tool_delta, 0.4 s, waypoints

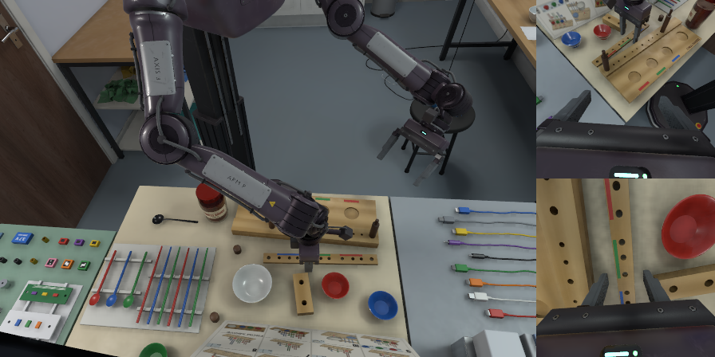R 39 815 390, 0 100 0, -5 0 -100, 55. L 292 674 567, -57 71 -41, -58 0 81, 110. Base. Camera 831, -7 77 63, 100 9 0

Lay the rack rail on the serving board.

R499500502499500500460 L500500500
